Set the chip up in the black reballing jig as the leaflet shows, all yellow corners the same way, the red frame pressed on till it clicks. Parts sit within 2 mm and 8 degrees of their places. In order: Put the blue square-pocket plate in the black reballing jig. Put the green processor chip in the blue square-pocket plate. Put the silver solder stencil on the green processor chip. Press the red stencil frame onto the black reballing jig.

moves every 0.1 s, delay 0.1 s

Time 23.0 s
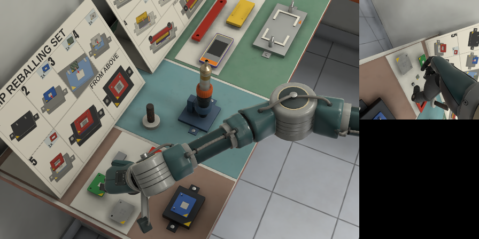C555 R471771390520590538402516513030t516516607i516578608m506543574r490540566l479539560e560713405

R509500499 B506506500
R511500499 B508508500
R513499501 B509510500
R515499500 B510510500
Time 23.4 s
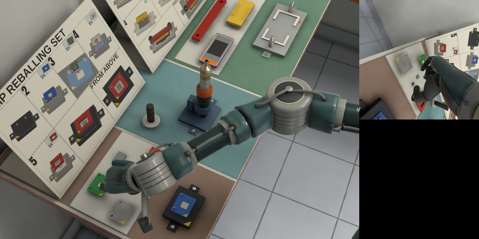C555 R471771390519590538402516513030t516516607i516578608m506543574r490540566l479539560e558713409

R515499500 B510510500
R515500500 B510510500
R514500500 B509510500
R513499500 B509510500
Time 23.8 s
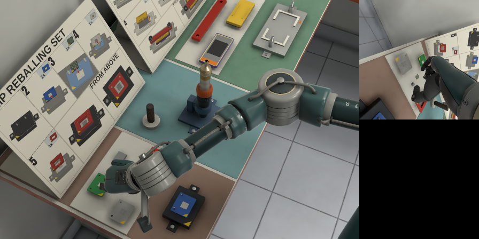C555 R471771390519590538402516512030t516516607i516578608m506543574r490540566l479539560e555713415

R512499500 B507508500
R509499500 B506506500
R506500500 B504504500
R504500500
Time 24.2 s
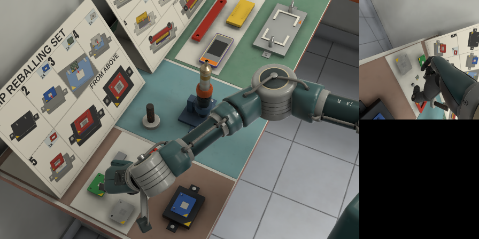C555 R470771390519590538402516512030t516516607i516578608m506543574r490540566l479539560e552713418

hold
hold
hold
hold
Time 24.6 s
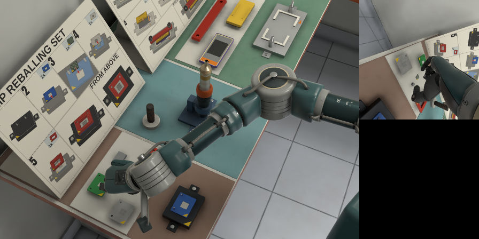C555 R471771390520590538402516513030t516516607i516578608m506543574r490540566l479539560e552713419

R500500501499495501500t501501500i500498500
R501499502497489502500t501507499i500493500
R501499503495485502500t502512499i501488500
R500499504494483502500t500503500i500498500
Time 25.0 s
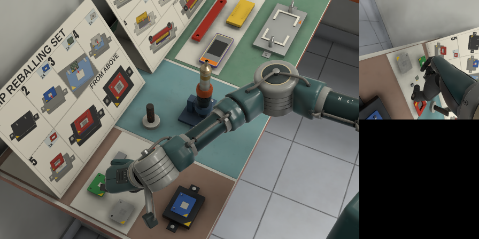C555 R470771391514592537401515502024t516520607i516573608m506543574r490540566l479539560e554714421

R499500505494482502500t500502499i500498498m500500499r500500498l500501498
R500500505493480502500t500498500i501497500m500500501r499500500l500501500
R500500505492478501500t500501500r500500501
R499500506492477500500t500503500i500496501m500500501r500500501l500500501
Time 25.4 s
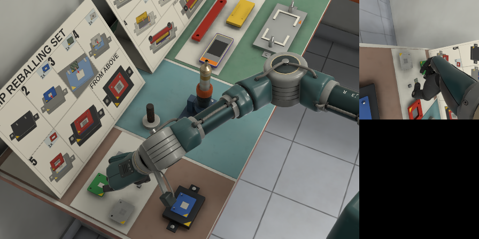C555 R469771393502595530405511472017t517523606i517568607m506543574r490540565l479540559e560716429

R498500507492477499500t501504500
R498500507492477499500t501504500
R498500507492477498500t500501500i500497499m500500499r500500499l500500499
R498501506493477498500i500500499m500501500r500500499l500499500
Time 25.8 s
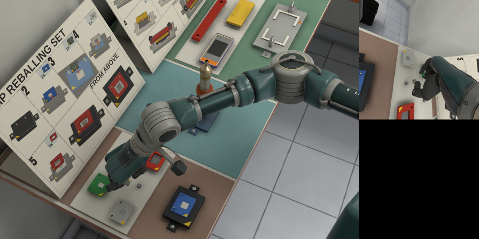C555 R468771396496598518420507441012t517527606i517566608m506543574r490540566l479540560e564719434

R498500504493477498500t500500499i500499499
R498501503494478497500t500501500i500501500r500500501e487500485
R498500503495480496500e483491482
R498500503496482496500e481487479
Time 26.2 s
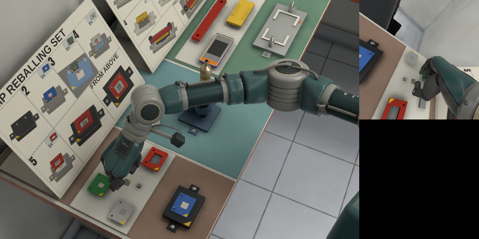C555 R467772397496600506444503417012t517528606i518565607m506544574r490540566l478539560e562721430

R499500502496484497500
R499499502497487497500
R501500500498493498500
hold
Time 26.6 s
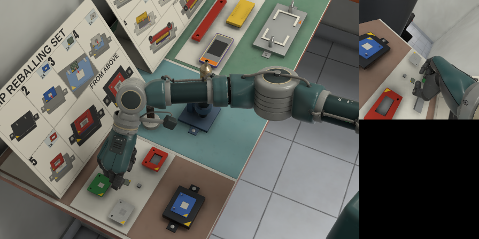C555 R466772398500600500463500407011t517528606i518566607m506544574r490540566l478539560e554717421

hold
hold
hold
R501510500501499500500
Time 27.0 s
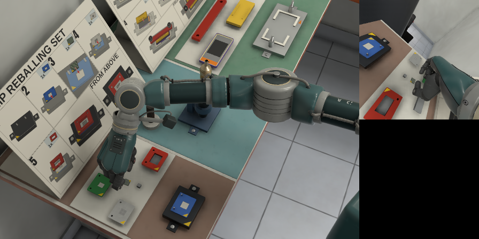C555 R467772398500600500463500407011t517528606i518566607m506544574r490540566l478539560e553717420

R502520500
R502523499
R501518500
R501510500
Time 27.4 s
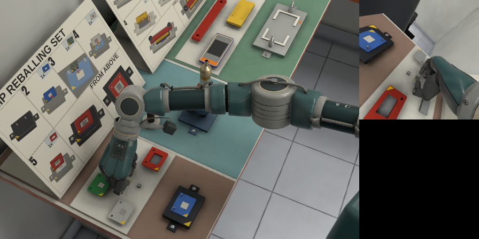C555 R467779399500600500464500407011t517528606i518566607m506544574r490540566l478539560e553720417

hold
hold
Rt500505500i500496501
hold
Ri500496501
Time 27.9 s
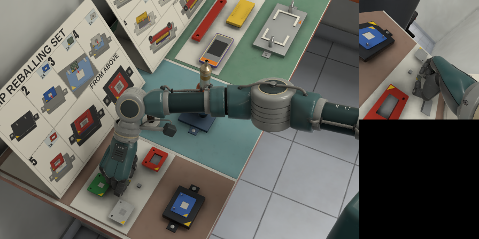C555 R467781399500600500464500407011t517529606i518565607m506544574r490540566l478539560e552721416

R502501500i500495500
Rt500501500
Rt500501500i500495500
Rt500502500i500495500
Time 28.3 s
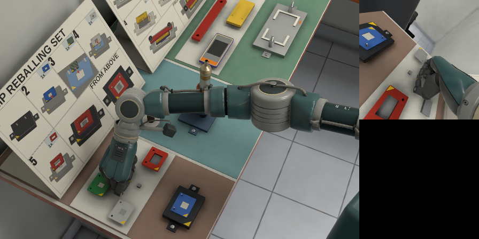C555 R467781398500600500464500407004t517533606i518561608m506544574r490540566l478539560e552721416

Rt500500499i500499499r500500499
Rt501502498i501497498m500500497r500500497l501501498
Rt501503498
Ri501496499m500500497r500500497l501501497
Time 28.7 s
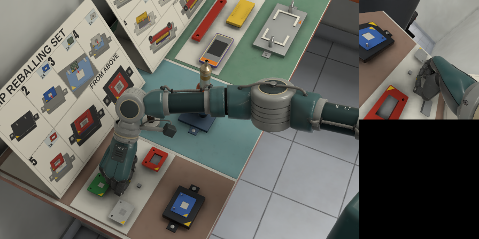C555 R467781399500600500464500407004t517533606i518560607m506544574r490540565l479539559e552721416

Rm500500497r500500497
Ri500496499m500500497r500500497l500500498
Rm500500497r500500497l500500498
hold
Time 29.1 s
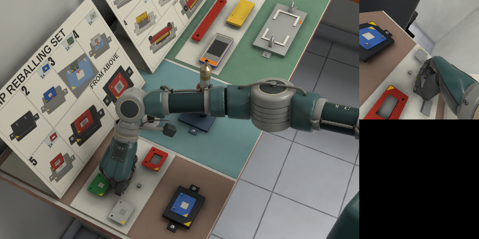C555 R467781399500600500464500407004t518533606i519560607m506544569r490540562l479540556e552721416

R501500500m500500497r500501497l500501498
R501497500
R501492500
R501487499500502500500t500504498m500501498r500501499l500501498e502492507
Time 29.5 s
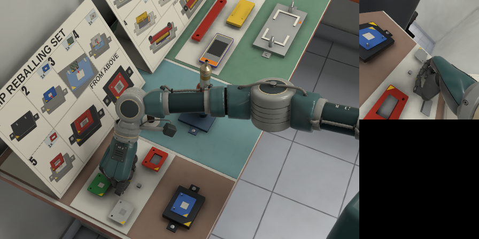C555 R467780399500600501464500407004t518533606i518560608m506544566r490541559l478541554e552721416

R502483498500507500500
R504480498500513500500
R508481496500519500500
R515485493500524501500
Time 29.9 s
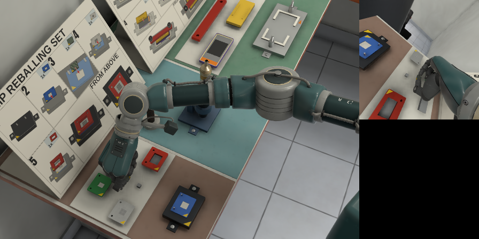C555 R467774398500600501455501411004t518533606i518560608m506545564r490542558l478542552e556718423

R522491489500527501500e530491538
R525496487499530500500e527484532
R525499487499531500500e524484525
R524500487499530500500e519495517
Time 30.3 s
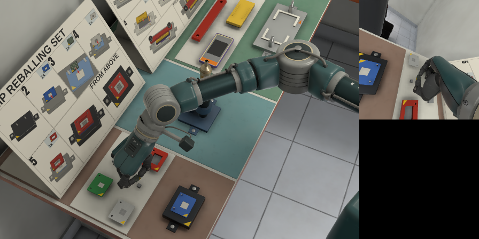C555 R475770395500600502424501435004t518533606i518560608m506545564r490542558l478542552e569714439

R524500487499530500500e517512511
R524500487499532500500e513518506
R524500488499534500500e506511502
R523499487500533500500e500508498
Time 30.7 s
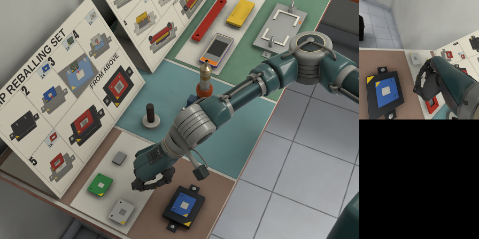C555 R486770390500600500403500475004t518533606i518560608m506545564r490542558l478542552e576716445

R523500488500531500500e496511494
R524500488500529499500e493510492
R523502488500527499500e490509490
R520505489501523499500
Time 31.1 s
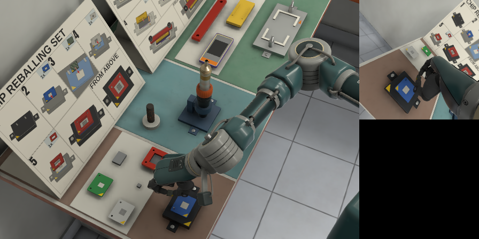C555 R496770385499600500402499521004t518533606i518560608m506545564r490542558l478542552e576720443

R516509492501518499500
R510512494500511499500
R505512497500505499500
R502510498
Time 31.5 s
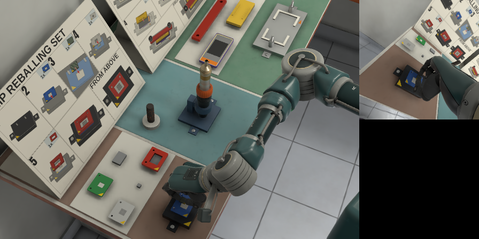C555 R503773382499600500411499546004t518533606i518560608m506545564r490542558l478542552e573724440

R501507499
hold
hold
R500500499
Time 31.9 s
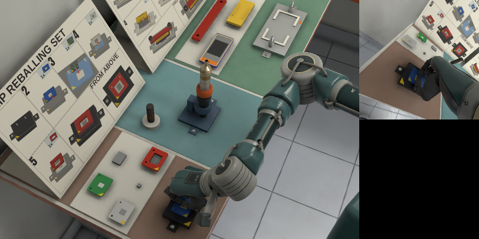C555 R503776382500600500412500548004t518533606i518560608m506545564r490542558l478542552e573726439

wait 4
R500500498501498500500
R500500498501497500500
R500500498500497500500
R500501499
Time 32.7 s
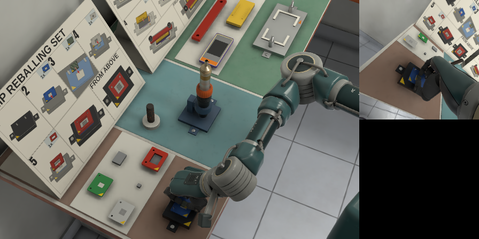C555 R503776382500600501411500545004t518533606i518560608m506545564r490542558l478542552e573726439

R500501499500500500500
Rt499503499i501495498
hold
hold
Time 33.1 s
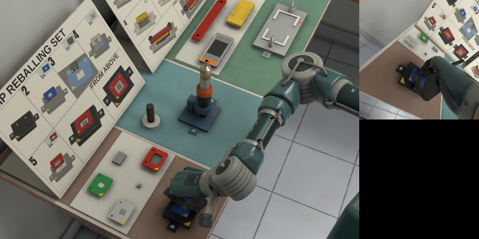C555 R503777382500600500410500545004t517533606i518560608m506545564r490542558l478542552e573726439

hold
R500499499500504500500
R500498498500508500500
R500499498
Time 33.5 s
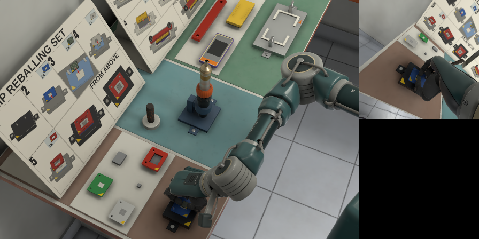C555 R503776382500600500412500547004t516533607i518559608m506545564r490542558l478542552e573727439

R500501499
hold
hold
hold
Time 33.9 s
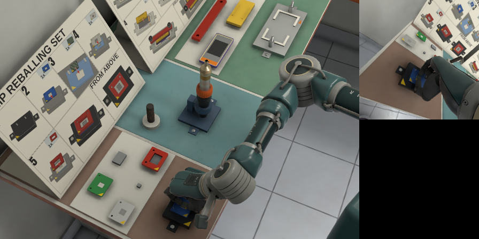C555 R503777381500600500414500551004t516533607i518559608m506545564r490542558l478542552e572727438

R500499499500502500500
R500498499500503500500
R500499499
R500501499t501504498
Re499497500
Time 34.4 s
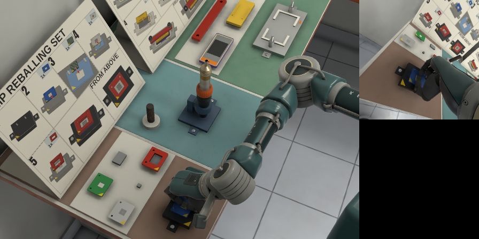C555 R503776381500600500415500553004t516533607i518559608m506545564r490542558l478542552e572727437

hold
hold
hold
hold
Rt501503498i501497498
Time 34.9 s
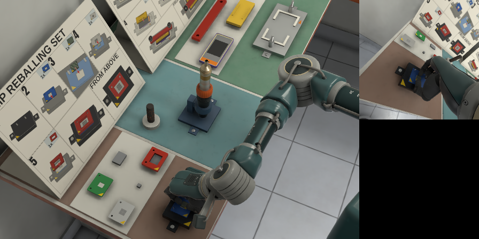C555 R503776382500600500415500553005t517532607i518559608m506545564r490542558l478542552e572727437

Rt500501499i500499499
Rt500499500i500501500
R500500499t500498500i500501500
Rt500497500i500502500
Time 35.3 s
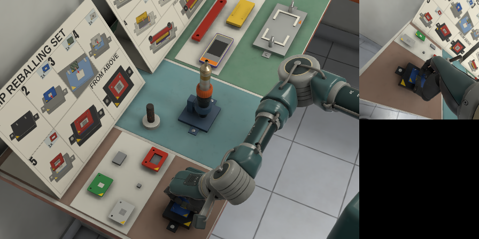C555 R503776382500600500415500553005t517532607i518560608m506545564r490542558l478542552e572727437

Ri499504500m500499504r500500502l500499501
Ri499504500m500500506r500500504l500500503
Rm500500506r500499503l501498505
Rm500500505l500499503
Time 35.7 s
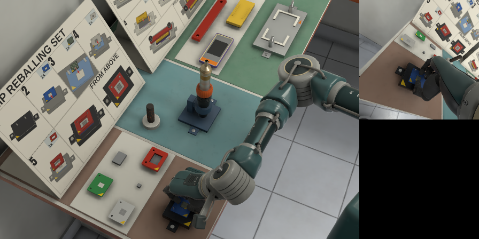C555 R503777382500600500415500553009t517530607i518564608m506544569r490542560l478541554e572727437

Rm500499504r500500502
Rm500499503r500500502l500500502
hold
Rr500500502
R500498499t500497500i500502500l500500502
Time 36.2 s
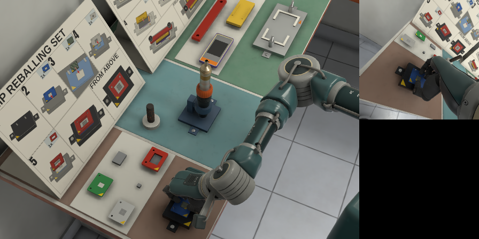C555 R503777382500600500415500553009t517529607i518564608m506543574r490541563l478540557e572727437

R500489499t499492500i499508500r500500502
R496481498t498488501i498513499l501500501
R479481496500499500500t498489502i499511500r500499501l501499501
R461487495501498500500t499494500r500499501
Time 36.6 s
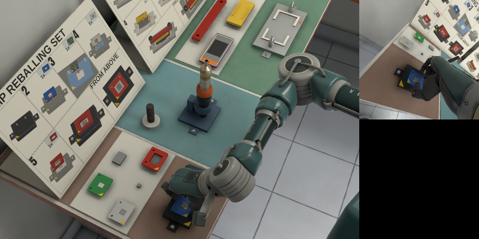C555 R502772381500600500415500553021t516522607i517572608m506543574r490541565l478540559e571725437

R450493494500497500500i500502500e476490479
R446498493500497500500e475491475
R445499494500497501500e475493472
R449501494500497501500
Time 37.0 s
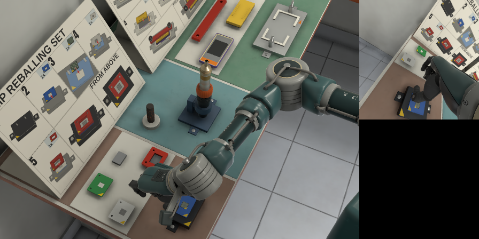C555 R483769379501600500413501550030t516516607i516578608m506543574r490540566l479539560e561721429

R463508496500497501500
R479513498
R491511499
hold
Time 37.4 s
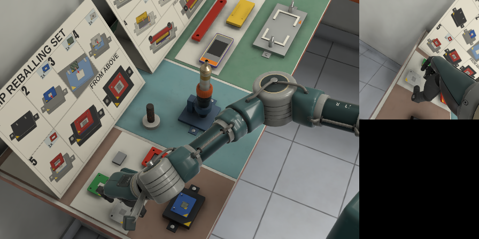C555 R466772378501600500411501547030t516516607i516578608m506543574r490540566l479539560e554721419

hold
hold
R501507500
R501515500
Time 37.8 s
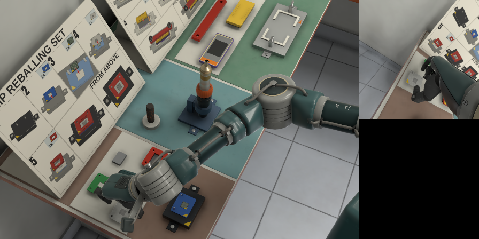C555 R465773378500600500412500547030t516516607i516578608m506543574r490540566l479539560e554721418

R501516499
R501512499
R501507499
hold
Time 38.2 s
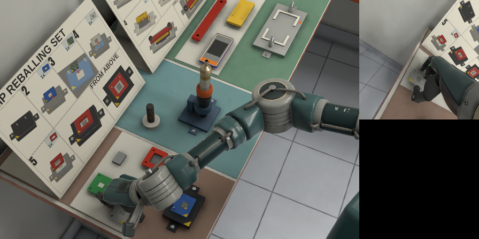C555 R465779378500600500411500547030t516516607i516578608m506543574r490540566l479539560e554725417

hold
hold
Rt501505499i500495500
hold
Ri501495500
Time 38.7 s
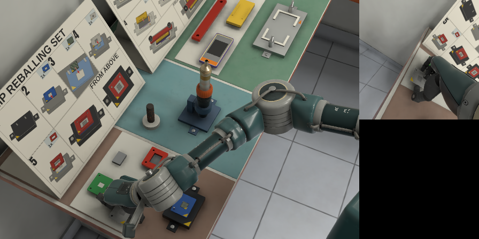C555 R465780378500600500412500547026t516518607i516576608m506543574r490540566l479539560e554725417

Rt500499500i500499500
Rt500501500i500497499m500500499r500500499l500501499
Rt500503500m500500497r500500497l500500497
Ri500496499
Rt500504499m500500497r500500497l500500497
Rm500500497r500500497
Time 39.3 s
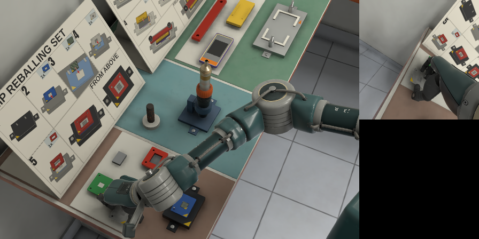C555 R465780378500600500412500547024t516519606i516573607m506543571r491540563l479539558e554725417

Rm500500497l500501498
Rr499501498
R501497500l500501499
R501489500
